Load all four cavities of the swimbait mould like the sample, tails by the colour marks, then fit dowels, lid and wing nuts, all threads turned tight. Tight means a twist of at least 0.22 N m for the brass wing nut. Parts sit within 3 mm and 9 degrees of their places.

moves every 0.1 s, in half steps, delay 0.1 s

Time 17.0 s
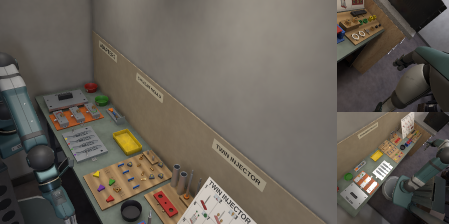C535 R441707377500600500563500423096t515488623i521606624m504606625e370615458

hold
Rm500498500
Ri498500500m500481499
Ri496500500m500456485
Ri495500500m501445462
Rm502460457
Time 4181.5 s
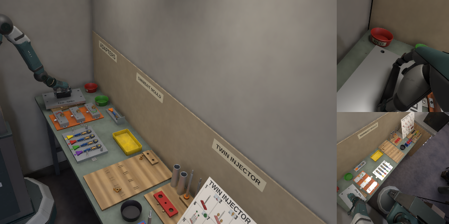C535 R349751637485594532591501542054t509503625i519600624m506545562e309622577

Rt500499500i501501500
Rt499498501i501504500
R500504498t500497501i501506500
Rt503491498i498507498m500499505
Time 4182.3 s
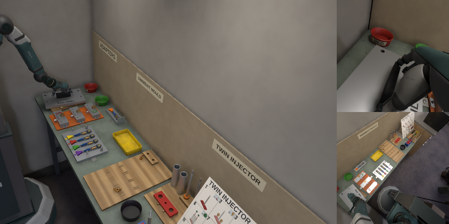C535 R349751637485593532591500542073t514488623i517608623m506543570e309623578

Rm500500503
hold
Rt501500500i500498501
hold
Ri499497501
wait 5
Ri500498501
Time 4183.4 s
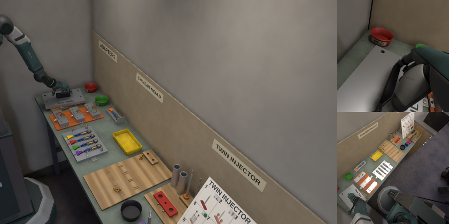C535 R349751637485593532591500542071t516488623i515605624m506543574e309623578

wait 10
Ri501500500
hold
hold
hold
hold
R500496500i499501500
R500478500
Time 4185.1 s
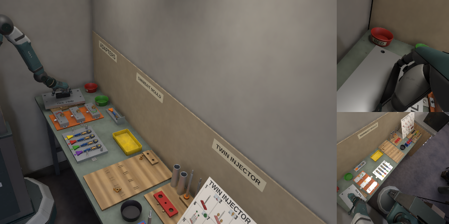C535 R349751637485593532591500542071t516488623i516605624m506543574e309623578

R500456500
R500444500
R500448498
R500468500
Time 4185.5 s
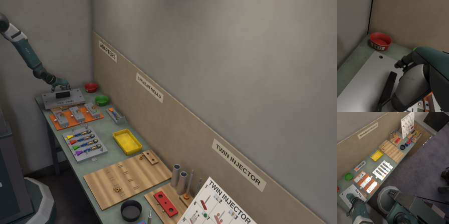C535 R349744637485593532591500542071t516488623i515604624m506543574e306618574

hold
hold
hold
hold
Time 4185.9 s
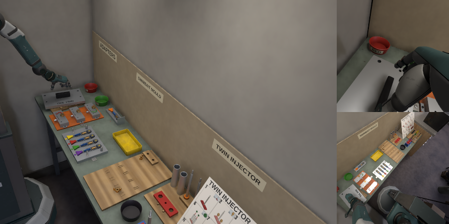C535 R349740637485593532591500542071t516488623i515604624m506543574e304616571

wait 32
Ri501501499m499500505
Ri503501500m499503523
Ri505502500m498525543
Ri505503499m498557542
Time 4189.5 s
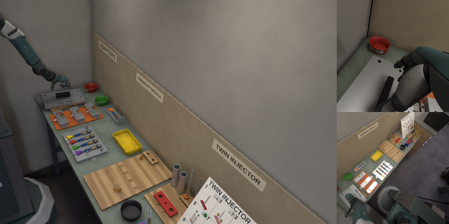C535 R349740637485593532591500542070t516488623i517603625m506544591e304616571

Rm499558525
Rm500534506
Rm500514500
hold
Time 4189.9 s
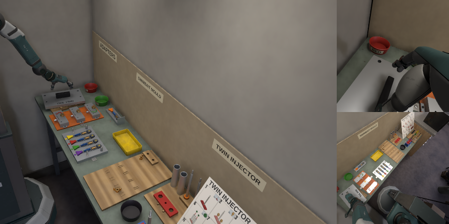C535 R349740637485593532591500542096t516488623i521602625m504603625e304616571

hold
hold
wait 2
R500502502492484490500t500514502i500494500m500492500
R499502504483468479500t500518502i500490500m500488500
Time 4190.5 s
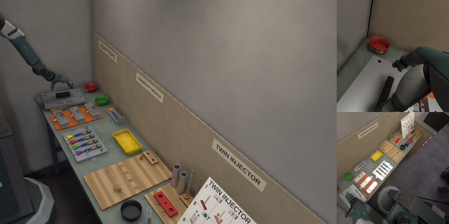C535 R349740637486595530589499546096t516491624i521601626m504604626e304616571

R497504507476456472500i500490500m500489500
R495504505472448467500t499511500i500491500m500489500
R493506506470442464500t499511500i500490500m500488500
R493506506470440464500t500512500i500490500m500488500
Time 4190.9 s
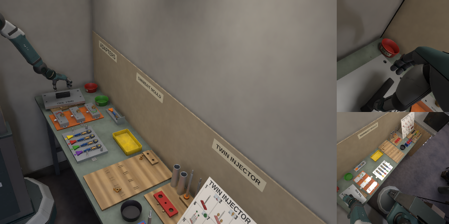C535 R349741637499599511570493571066t515508625i521588626m504590626e303616572

R493508506472442463500t500511500i500491500m500488500
R493506504474446467500t500508500i500489500m500488500
R493506504478456472500t501510498i500492499m500495499
R495504503484468481500t500502500m500496500
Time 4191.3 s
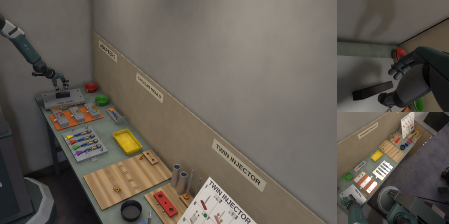C535 R349742638523597495534497594039t515520625i521575626m504575626e302617574

R498502500492482490500t501513497i500489498m500494499
R500500500t502527491i500480495m500489497
Rt500497501i500502501m500499500
Rt499487503i500509502
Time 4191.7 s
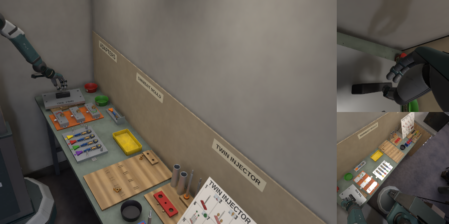C535 R349743638531595493523500597009t516539620i521560623m504567624e302617575

hold
B499500500
Rm500501500 B494500500
B485500500
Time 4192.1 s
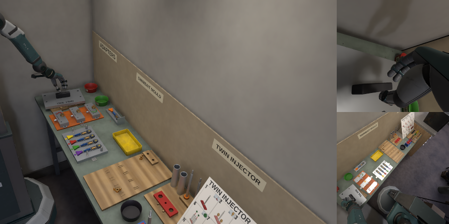C535 R349743638531595493523500597033t515523624i521571625m504571625e302617575

B475500500
B466500500
B458500500
B451500500
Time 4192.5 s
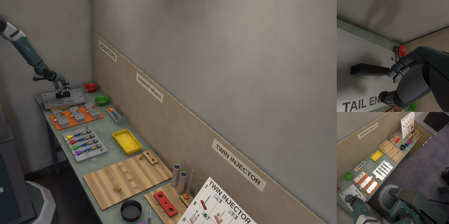C535 R357743626531595493523500597034t515522624i521571625m504572625e310617563

B445500500
B440500501
B435500501
B431500500
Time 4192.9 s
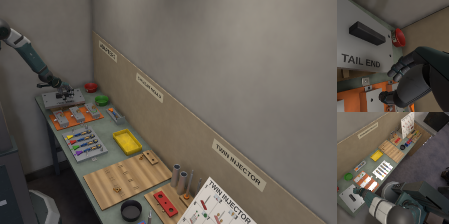C535 R371743606531595493523500597034t515522624i521571625m504572625e325617543

B429500500
B428500500
B429500501
B430500500
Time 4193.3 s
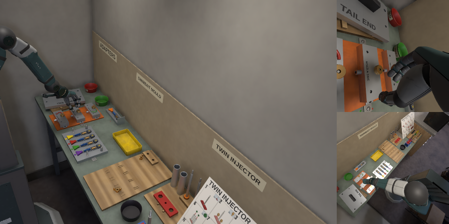C535 R389743581531595493523500597034t515522624i521571625m504572625e342617518

B433500500
B436500500
B441500501
B447500501
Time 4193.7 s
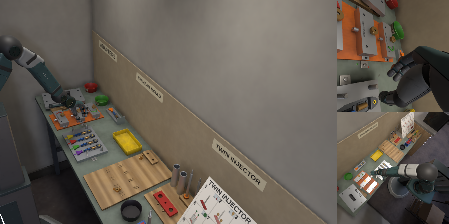C535 R403743562531595493523500597034t515522624i521571625m504572625e354617501

B454500500
B462500500
B470500500
B478500500
